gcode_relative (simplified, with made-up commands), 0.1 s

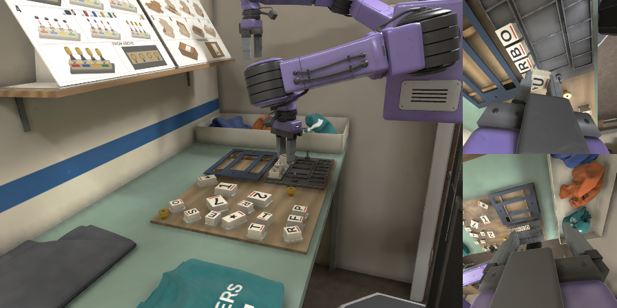R 597 -215 399, 0 0 -100, 0 -100 0, 94. L 405 -8 87, -1 1 -100, -87 50 1, 33. Base. Camera 118 952 452, 43 -84 -33, -90 -44 -5

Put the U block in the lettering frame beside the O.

T2 G91 G1 X5.8 Y-23.0 Z-0.9 A-0.1 B0.0 C5.6 S23.8
